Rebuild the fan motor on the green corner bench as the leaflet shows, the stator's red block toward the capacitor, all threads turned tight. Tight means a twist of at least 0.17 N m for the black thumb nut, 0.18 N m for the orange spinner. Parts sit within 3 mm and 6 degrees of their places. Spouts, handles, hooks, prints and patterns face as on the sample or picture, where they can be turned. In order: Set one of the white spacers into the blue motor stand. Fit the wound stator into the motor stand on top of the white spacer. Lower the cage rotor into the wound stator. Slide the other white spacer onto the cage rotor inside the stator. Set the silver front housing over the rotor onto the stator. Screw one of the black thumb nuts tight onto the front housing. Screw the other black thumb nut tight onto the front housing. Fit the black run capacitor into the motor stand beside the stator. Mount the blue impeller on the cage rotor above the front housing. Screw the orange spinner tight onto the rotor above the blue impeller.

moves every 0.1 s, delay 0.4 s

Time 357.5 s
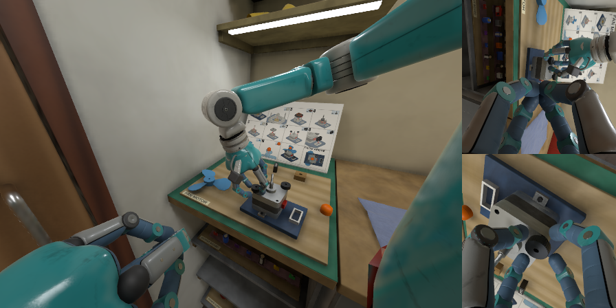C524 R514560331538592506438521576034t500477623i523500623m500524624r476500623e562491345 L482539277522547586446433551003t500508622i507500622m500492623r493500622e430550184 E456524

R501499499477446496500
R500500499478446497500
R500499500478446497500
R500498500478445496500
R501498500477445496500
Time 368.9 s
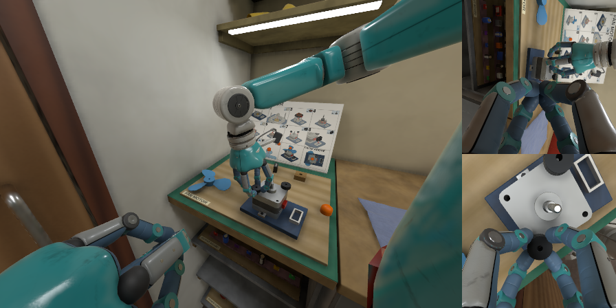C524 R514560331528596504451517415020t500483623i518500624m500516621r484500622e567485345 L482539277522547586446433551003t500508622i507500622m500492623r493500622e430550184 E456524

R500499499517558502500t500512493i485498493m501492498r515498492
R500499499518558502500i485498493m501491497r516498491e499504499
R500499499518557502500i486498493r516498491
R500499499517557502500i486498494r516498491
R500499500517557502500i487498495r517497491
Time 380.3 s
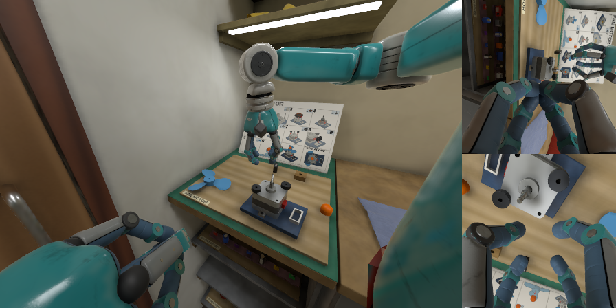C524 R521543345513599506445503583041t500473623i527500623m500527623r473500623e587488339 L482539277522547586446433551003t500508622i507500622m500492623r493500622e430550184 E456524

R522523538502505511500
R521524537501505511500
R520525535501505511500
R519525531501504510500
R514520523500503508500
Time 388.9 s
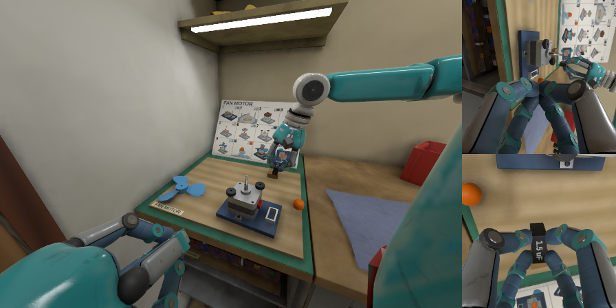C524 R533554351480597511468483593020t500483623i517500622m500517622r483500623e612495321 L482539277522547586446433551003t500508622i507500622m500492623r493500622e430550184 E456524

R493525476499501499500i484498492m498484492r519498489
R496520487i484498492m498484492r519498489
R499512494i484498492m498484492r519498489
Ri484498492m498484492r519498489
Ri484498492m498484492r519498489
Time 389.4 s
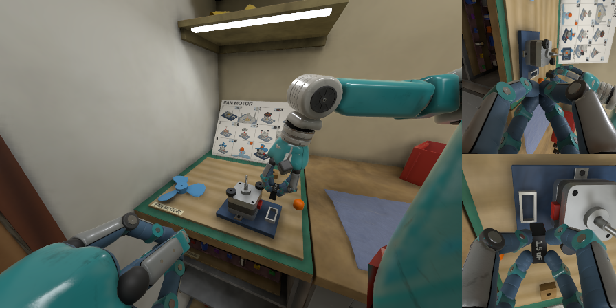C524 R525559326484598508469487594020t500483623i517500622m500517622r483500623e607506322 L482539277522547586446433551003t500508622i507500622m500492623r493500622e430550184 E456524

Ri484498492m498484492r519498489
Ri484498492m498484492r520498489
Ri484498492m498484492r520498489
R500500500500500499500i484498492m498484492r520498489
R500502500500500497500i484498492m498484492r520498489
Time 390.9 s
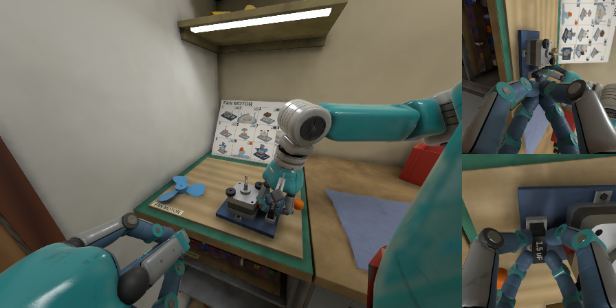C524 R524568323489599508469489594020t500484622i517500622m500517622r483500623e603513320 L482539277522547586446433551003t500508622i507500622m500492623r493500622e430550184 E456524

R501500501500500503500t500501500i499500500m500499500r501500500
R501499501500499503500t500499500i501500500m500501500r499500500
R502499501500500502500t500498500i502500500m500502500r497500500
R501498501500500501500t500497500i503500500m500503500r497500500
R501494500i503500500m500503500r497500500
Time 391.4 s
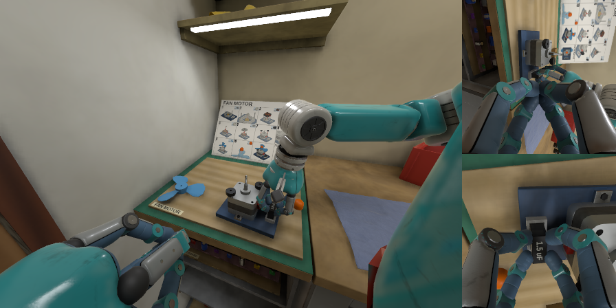C524 R524568323488599508469488594020t500484622i517500622m500517622r483500622e604513320 L482539277522547586446433551003t500508622i507500622m500492623r493500622e430550184 E456524

R500491500t500497500i503500500m500504500r497500500
R500491499m500502500
R500493499m500502500r498500500
Rt500499500i501500500m500502500
Rt500498500i502500500
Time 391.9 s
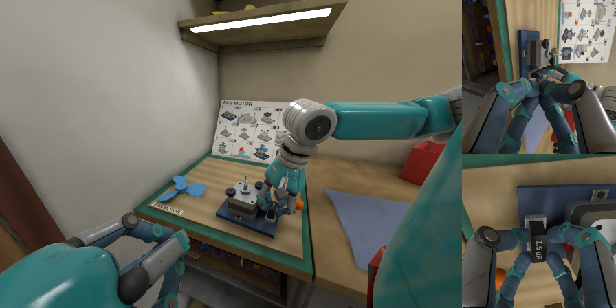C524 R524567323485598508469487594027t500480623i520500622m500520623r480500623e606512319 L482539277522547586446433551003t500508622i507500622m500492623r493500622e430550184 E456524

R500498500t500498501i502500501
Rr499500501
R500499500499500499500t500504501i497500501m500496501r504500501
Rt500505500i496500500r505500500
R500500500499500499500t500506500i495500500m500496500r506500500
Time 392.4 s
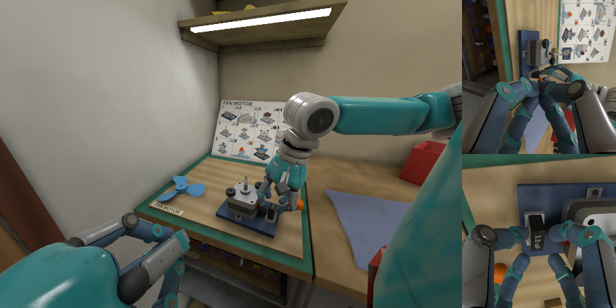C524 R524565323485598508469487594032t500478622i522500622m500523623r477500623e606511320 L482539277522547586446433551003t500508622i507500622m500492623r493500622e430550184 E456524

Rt500506500i495500500m500494500r507500500
R500499499500500498500t500505500i495500500m500494500r506500500
R500500499t500506500i495500500r506500500
R500500500499500499500t500506500i495500500m500494500r507500500
R500499500499500499500t500506500i495500500m500494500r506500500
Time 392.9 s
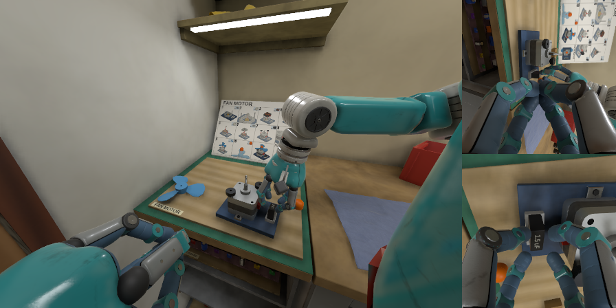C524 R524565323486599507469489594028t500480623i521500623m500521624r480500624e605511321 L482539277522547586446433551003t500508622i507500622m500492623r493500622e430550184 E456524

R500499500499500498500t500501499i500500499m500494499r507500499
Rm500493499r507500499
R501500500499500499500i502500500m500494499r507500499
R501500500499500499500m500495500
R500501500m500494499
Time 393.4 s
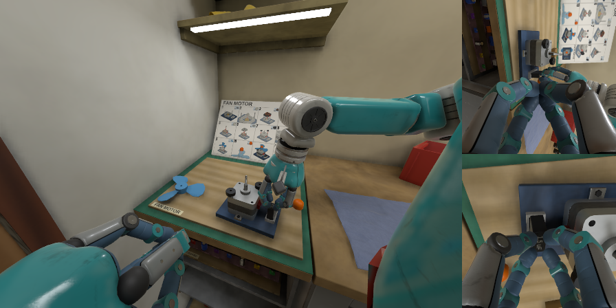C524 R524565323488599506468490594013t500488624i515500623m500514624r488500624e604511321 L482539277522547586446433551003t500508622i507500622m500492623r493500622e430550184 E456524

R499503500t500508496i488500495m500486492r514500491
R500505500t500518489i477500485m500474480r527500479
R500507500t500526482i467500474m500465466r536500465
R498508500t500528477i469500470m500461457r538500457
R496509500t500528476i470500469m500461455r538500456
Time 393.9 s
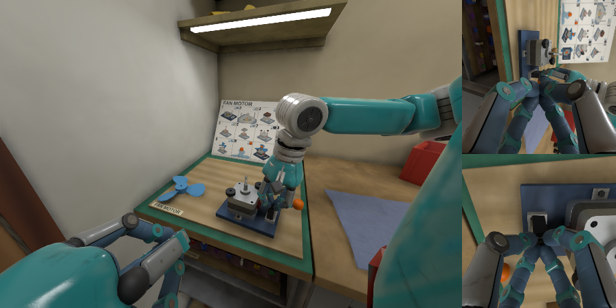C524 R524565323490599504468493594007t500488623i515500623m500509624r494500624e602512322 L482539277522547586446433551003t500508622i507500622m500492623r493500622e430550184 E456524

R495510500500501501500i470500470m500461456
R495510500r537500458
hold
hold
hold
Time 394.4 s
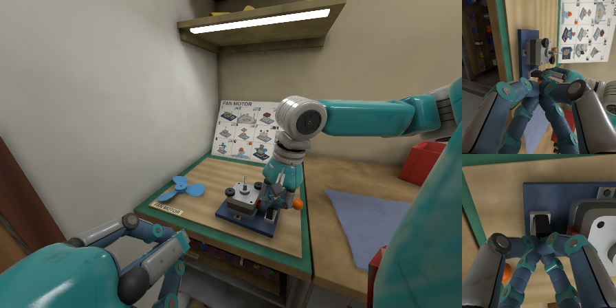C524 R525567324491599505468492594001t500492621i505500618m500506622r498500621e602512322 L482539277522547586446432551003t500508622i507500622m500492623r493500622e430550184 E456524

hold
R495512500
R495514500
hold
hold
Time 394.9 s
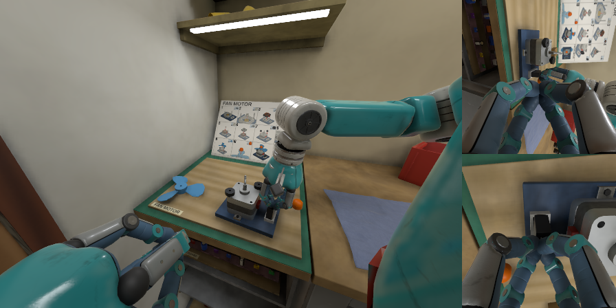C524 R525567324491599505468492594001t500492621i505500618m500506622r498500621e602512322 L482540277522547586446432551003t500508622i507500622m500492623r493500622e430550184 E456524

R496507499
R497501499
R497495499
R499491498t500525478
R501492498t500523481i472500474m500463461r536500461
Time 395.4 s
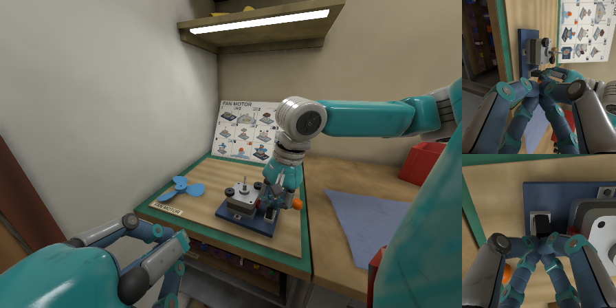C524 R525567324491599506468492594001t500492621i505500618m500506622r498500621e602512322 L482539277522547586446432550003t500508622i507500622m500492623r493500622e430550184 E456524

Rt500499503i504500505m500497501r500500502
hold
Ri503500504r500500501
Rt500505500i499500502
Rt500506500i497500501
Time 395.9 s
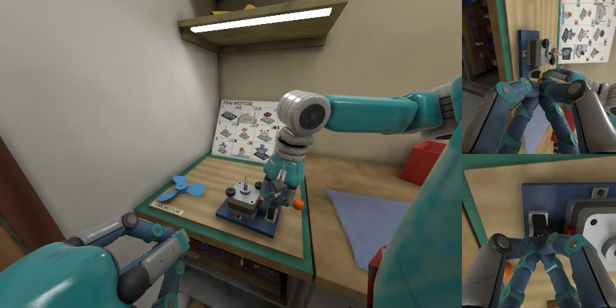C524 R525564323490599505469492595000t500493620i505500618m500506622r498500621e603511322 L482539277522547586446433551003t500508622i507500622m500492623r493500622e430550184 E456524

Rt500507499i496500500
Rt500506498i494500499m500492497r505500498
Rt500508495i493500496m500489494r509500495
Rt500507496i494500497m500489495r508500496
Rt500507496
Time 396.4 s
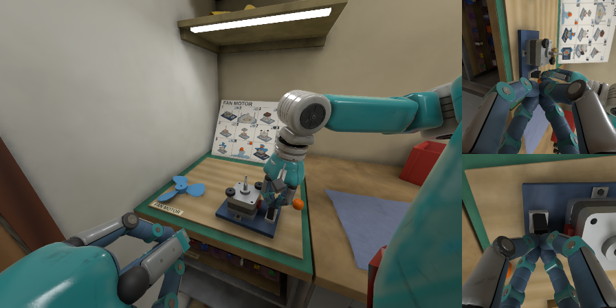C524 R525564323490599505469492595004t500491625i508500623m500508626r495500625e603511322 L482539277522547586446433551003t500508622i507500622m500492623r493500622e430550184 E456524

Ri494500497m500490495
R500499500499500501500t500505497i496500497m500492495r505500496
R501499501498500504500t500495498i505500499m500503497r495500498
R502500501496500507500t500485499i515500500m500514498r483500499
R502500502495499508500t500483499i518500500m500518498r480500500
R502500502495499509500
R501500502495499509500r490500500
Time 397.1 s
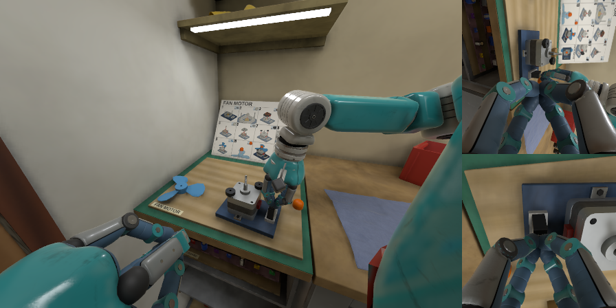C524 R525564323489599504469493595003t500492625i507500623m500508625r495500624e603511322 L482539277522547586446433551003t500508622i507500622m500492623r493500622e430550184 E456524

R501501502495500509500m500504500
R501500502495500509500m500501500r499500500
R502500502496499508500
R501500501496499507500
R501500501497500505500
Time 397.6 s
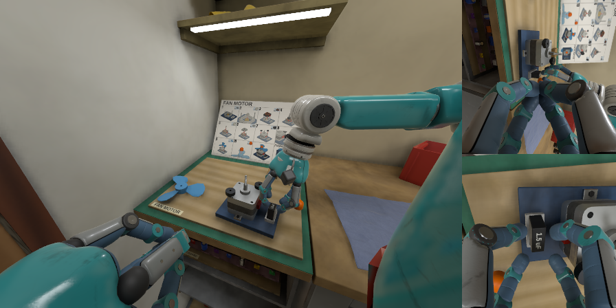C524 R525565324474596495469496595037t500475623i524500623m500525623r475500623e611507318 L482539277522547586446433551003t500508622i507500622m500492623r493500622e430550184 E456524

hold
R500499500
hold
hold
R500503499
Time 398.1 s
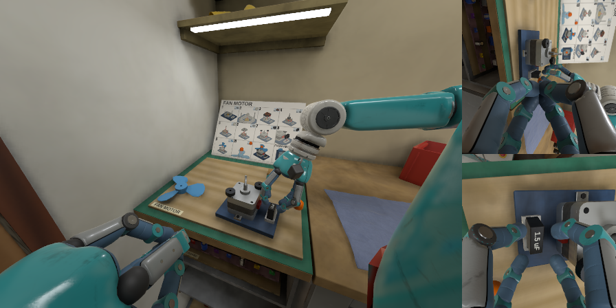C524 R525565325462592488469499595038t500474623i525500623m500525623r475500623e615505314 L482539277522547586446433551003t500508622i507500622m500492623r493500622e430550184 E456524

R499507498
R499508497
R499507497
hold
hold
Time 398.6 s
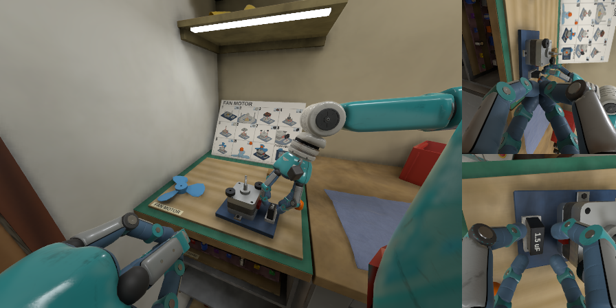C524 R525566324462592488469499595038t500474623i525500623m500525623r475500623e615505313 L482539277522547586446433551003t500508622i507500622m500492623r493500622e430550184 E456524

R500499500
hold
hold
hold
Rt500505500i495500500m500495500r506500500
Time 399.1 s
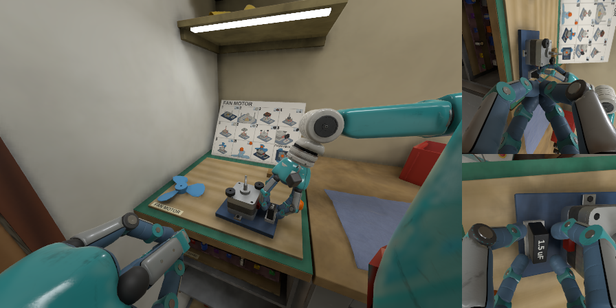C524 R525569324462592488469499595038t500474623i525500623m500525623r475500623e615508313 L482539277522547586446433551003t500508622i507500622m500492623r493500622e430550184 E456524

hold
Rt500505500i495500500
Rt500505500i495500500m500495500r506500500
Rt500505500i495500500m500495500r506500500
Rt500505500i499500500m500495500r501500499
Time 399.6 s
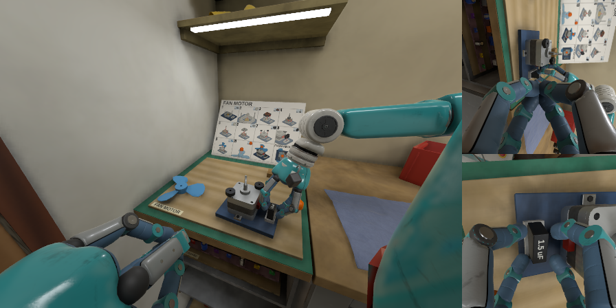C524 R525569324462592488469499595034t500476623i524500623m500524623r477500624e615508313 L482539277522547586446433551003t500508622i507500622m500492623r493500622e430550184 E456524

Rt500503499i495500498m500497499r505500498
Rt500507496i487500494m500489495r513500494
Rt500512493i480500490m500482490r520500490
Rt500513492i479500489m500480489r522500488
Rt500512493i481500490m500482490r522500488
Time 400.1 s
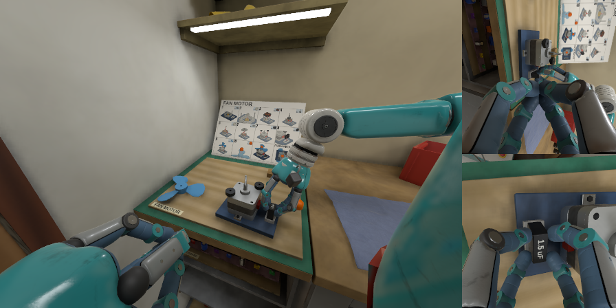C524 R525569324462592488469499595024t500482624i521500624m500519624r480500624e615508313 L482539277522547586446433551003t500508622i507500622m500492623r493500622e430550184 E456524

Rt500512494m500483491
R499496501r522500488
R500492502
R500491502502499498500
R499493501505499495500
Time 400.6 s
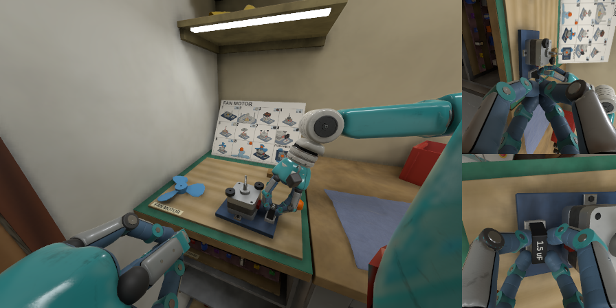C524 R525569324462592488469499595020t500484622i517500622m500517622r482500624e615508313 L482539277522547586446433551003t500508622i507500622m500492623r493500622e430550184 E456524

R498496499507499492500
R499498497507500491500
R499498497508500491500
R499498498508499491500i483500492m499484492
R499498498507499492500
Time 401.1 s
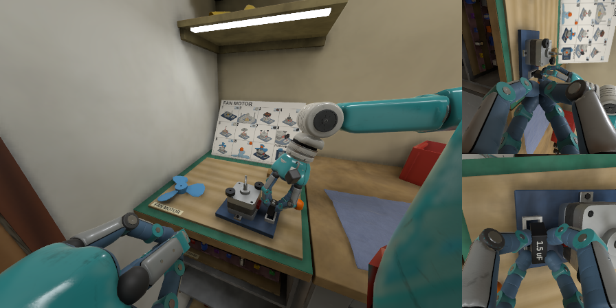C524 R525566324467594492468497595020t500484622i517500622m500517622r483500623e614506314 L482539277522547586446433551003t500508622i507500622m500492623r493500622e430550184 E456524

R499498498505500493500
R499498498503500495500
R500499499502500498500
R500499500m499484492
Rm499484492
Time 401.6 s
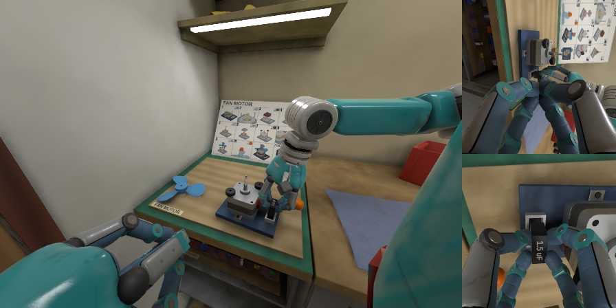C524 R524566323483598505466489593020t500484622i517500622m500517622r483500623e607510319 L482539277522547586446433551003t500508622i507500622m500492623r493500622e430550184 E456524

Rm499484492
R500500499m499484492
R500502498502501500500m499484492
R500503498502502499500m499484492
Rm498484492
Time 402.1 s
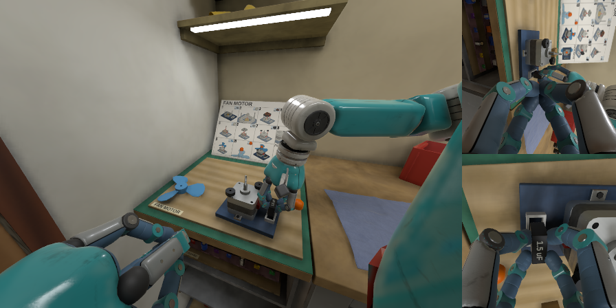C524 R524566323486599507465488593020t500484622i517500622m500517622r483500623e605511320 L482539277522547586446433551003t500508622i507500622m500492623r493500622e430550184 E456524

Rm498484492
Rm498484492
Rm498484492
Rm498484492
R500502500501500500500m498484492
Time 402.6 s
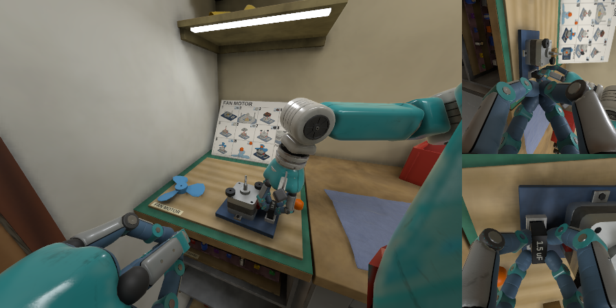C524 R524567323487599509467487593020t500484622i517500622m500517622r483500623e604513320 L482539277522547586446433551003t500508622i507500622m500492623r493500622e430550184 E456524

R501504500m498484492
R501504499m498484492
Rm498484492r521499488
Rm498484492r521499488
R500501500i484499493m498484492r521499488
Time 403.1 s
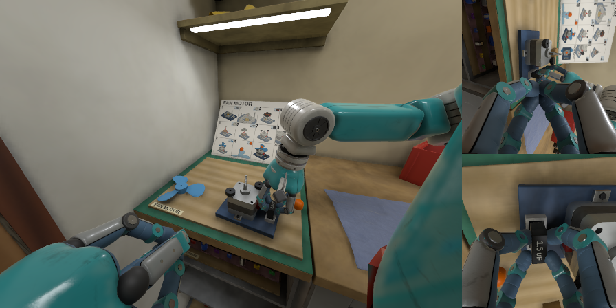C524 R524568323487599510467486593020t500484622i517500622m500517622r483500623e604513320 L482539277522547586446433551003t500508622i507500622m500492623r493500622e430550184 E456524

Ri484499493m498484492r522499488
Ri484499493m498484492r522499488
R500501500i484499493m498484492r522499488
R500503500i484499493m498484492r521499488
R500504500i484499493m498484492r521499488
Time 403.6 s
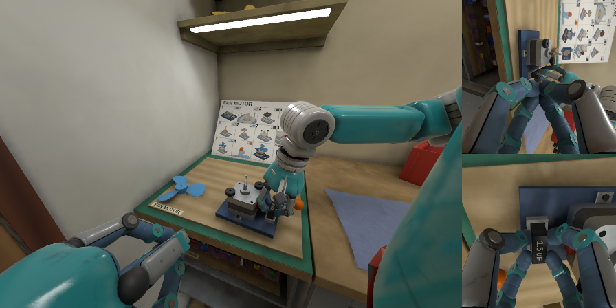C524 R524569323487599510467486593020t500484622i517500622m500517622r483500623e604513319 L482539277522547586446433551003t500508622i507500622m500492623r493500622e430550184 E456524

R500505500i484499493m498484492r522499488
R500505500i484499493m497484492r522499488
R500506500i484499493m497484492r521499488
R500506500i484499493m497484492r521499488
Ri484499493m497484492r521499488
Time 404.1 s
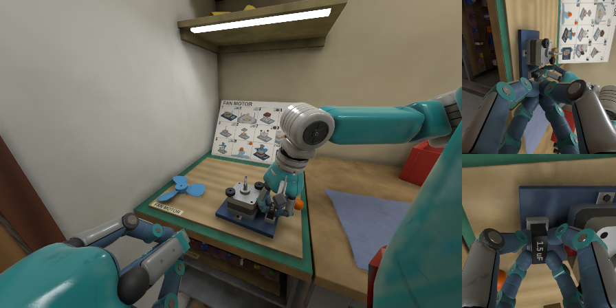C524 R524569323487599510467486593020t500484622i517500622m500517622r483500623e604514319 L482539277522547586446433551003t500508622i507500622m500492623r493500622e430550184 E456524

Ri484499493m497484492r521499488
Ri484499493m497484492r521499488
Ri484499493m497484492r521499488
R500506500t499515492i481499491m497481490r525499485
R500507500t499515491i480499490m497480489r525499484
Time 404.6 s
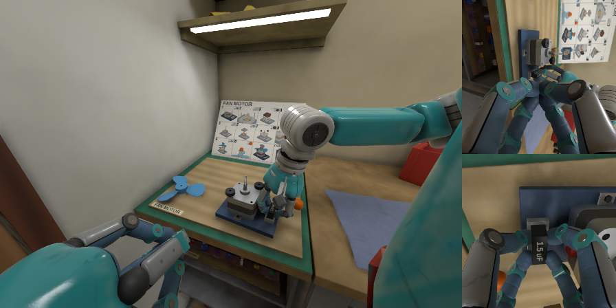C524 R524570323486599510467486593019t500484622i517500622m500517622r483500623e604514319 L482539277522547586446433551003t500508622i507500622m500492623r493500622e430550184 E456524

R500508500i480499490m497480489r526499484
R500506500i480499490m497480489r526499483
R500507500i480499490m497480489r525499484
R500509500t499514492i480499490m497480489r525499484
Ri478500487m500479488r524500485
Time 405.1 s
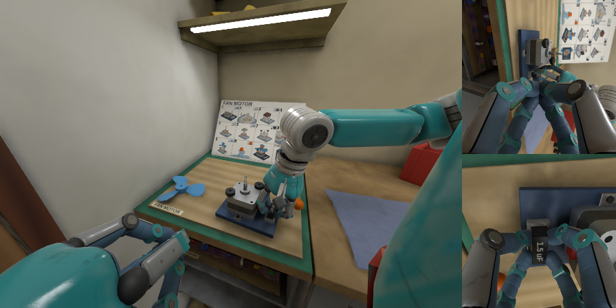C524 R524571323486599510467486593019t500485622i517500622m500517622r483500623e604514319 L482539277522547586446433551003t500508622i507500622m500492623r493500622e430550184 E456524

hold
hold
R501506500t500512494i481500491m500482491r521500489
R501503500t500510495i483500492m500484492r519500490
R500500500i484500493m500485493r518500491
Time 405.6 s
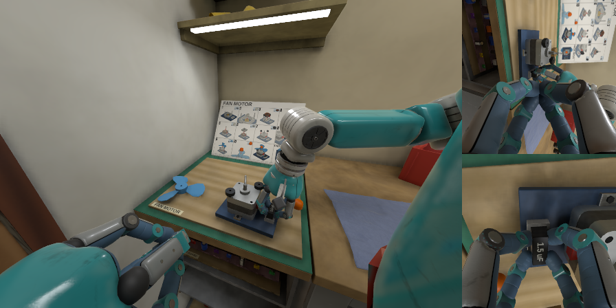C524 R524571323486598511467485593019t500485622i517500622m500517622r483500623e604515319 L482539277522547586446432551003t500508622i507500622m500492623r493500622e430550184 E456524

R500497500t500509496i485500494m500486494r517500492
Ri486500494m500487494r516500492
Rt500508496r515500493
Ri487500494m500488494
Rr514500493
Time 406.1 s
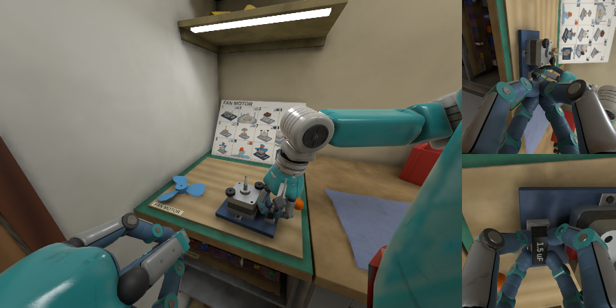C524 R524570323486599510467486593019t500484622i517500622m500517622r483500623e604514319 L482539277522547586446433551003t500508622i507500622m500492623r493500622e430550184 E456524

hold
hold
R501499500499499502500t500504498i493500497m500494497r507500497
R501499500499499503500t500501500i499500500m500499500r501500500
R501499500500499504500t500499500i501500500m500501500r499500500
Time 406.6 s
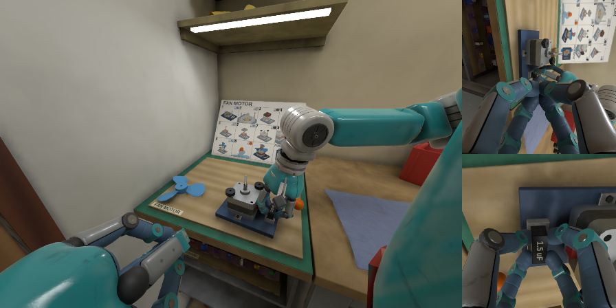C524 R524570323486599510467486593020t500484622i518500622m500517622r483500623e604514319 L482539277522547586446433551003t500508622i507500622m500492623r493500622e430550184 E456524

R501498500501500504500t500497500i503500500m500503500r498500500
R501491499501500503500t500497500i503500500m500503500r497500500
R501484499501500502500
R501481499501500502500
R501483499501500502500t500499500m500501500r498500499
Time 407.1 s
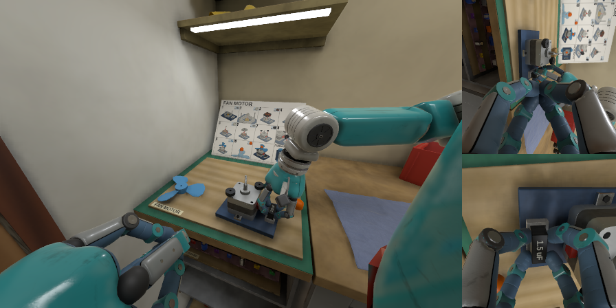C524 R524570323481598509467485593023t500482623i519500623m500518623r481500624e607513318 L482539277522547586446433551003t500508622i507500622m500492623r493500622e430550184 E456524

R501490499t500498500m500501500
R501496500m500501500
Ri501500500m500501500
hold
R501498499t500496500i505500500m500505500r496500500
